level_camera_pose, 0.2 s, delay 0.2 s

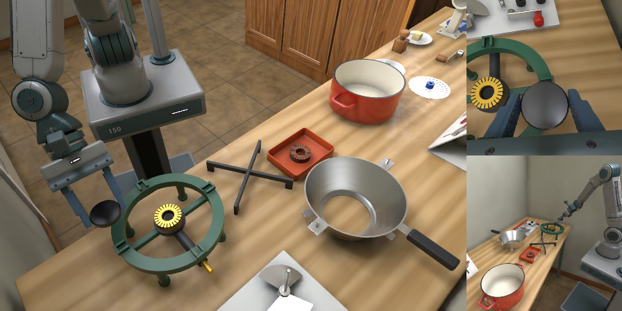R -260 509 338, 38 76 -52, -80 -1 -60, 57. Camera 657, -3 73 68, 100 4 0
R435627334538576448420499440057

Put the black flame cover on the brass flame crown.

R458629341541576450423500436047
